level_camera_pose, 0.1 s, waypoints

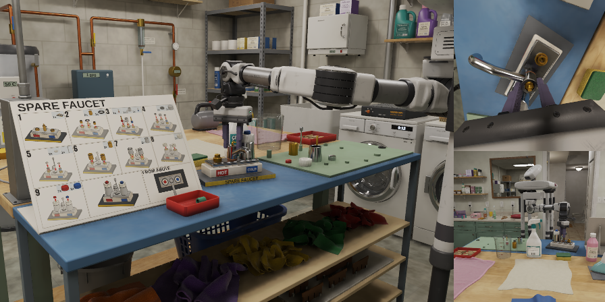R 20 242 1230, 0 100 0, -92 0 39, 31. Base. Camera 1208, 0 21 98, 100 -1 0
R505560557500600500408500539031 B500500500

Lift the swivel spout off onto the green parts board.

R505545557500600499408500539001
